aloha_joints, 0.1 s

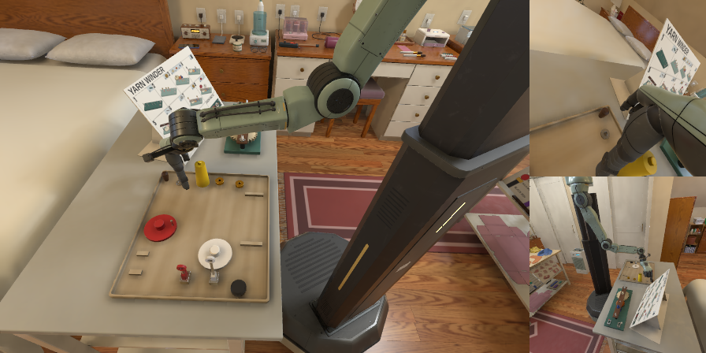R joints -72 15 67 -36 -69 74, 347 488 64, 0 0 -100, 99 12 0, 79, tips 20 -10 148, 20 124 149, 8 53 90, -14 48 80. Torso joints 793. Base. Camera -282 526 630, 62 -35 -70, -45 -89 5
[-1.256, 0.268, 1.171, -0.625, -1.206, 1.294, 0.69, 0.020, -0.010, 0.148, 0.020, 0.124, 0.149, 0.008, 0.053, 0.090, -0.014, 0.048, 0.080, 0.793, 0.000, 0.000, 0.000]

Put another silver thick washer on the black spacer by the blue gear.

[-1.256, 0.269, 1.171, -0.625, -1.206, 1.294, 0.71, 0.020, -0.011, 0.148, 0.019, 0.124, 0.149, 0.008, 0.053, 0.090, -0.013, 0.048, 0.081, 0.793, 0.000, 0.000, 0.000]
